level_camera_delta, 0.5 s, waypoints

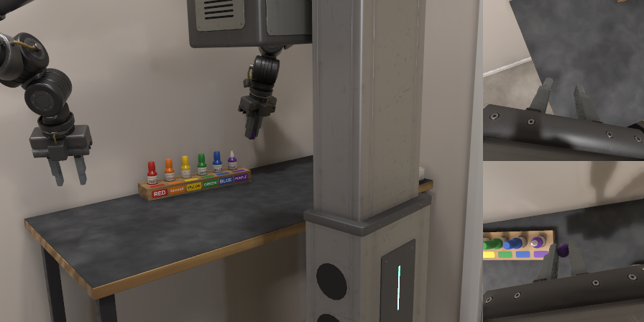R 20 285 1571, -22 94 26, 76 0 65, 18. L -378 277 1069, -2 93 37, 100 0 6, 38. Base. Camera 425, -1 23 97, 100 4 0

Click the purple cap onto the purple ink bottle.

R443506473500491500482 L500500500500499500500 B500500500
